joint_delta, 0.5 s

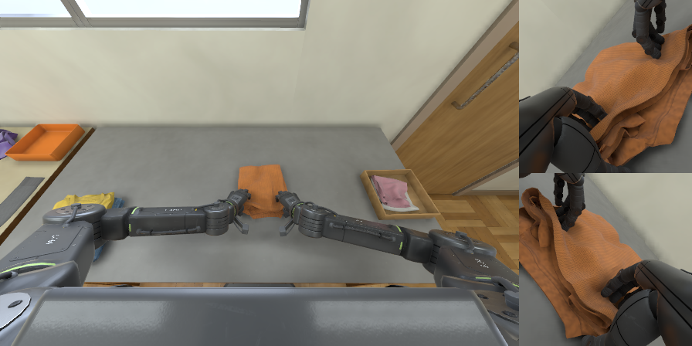R joints 30 46 -77 123 -2 -60 66, 398 -86 797, 14 6 -99, 92 35 15, 48, tips 13 12 104, 17 72 105, 3 74 105, -10 71 103, -23 70 93. L joints 45 42 -94 120 -2 -62 78, 405 59 798, 15 -6 -99, -92 37 -16, 55, tips 13 -7 105, 18 -75 106, 3 -75 105, -11 -73 102, -22 -71 93. Torso joints 747. Base. Head 0 54. Camera 125 0 1407, 58 0 -81, 0 -100 0

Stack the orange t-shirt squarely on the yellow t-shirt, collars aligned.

R489497505490465518512473t500514498i500487499m500489500r500489500l499491499 L492497503491469508509460t502472495i500518498m500512499r500508500l499505499 B500500500
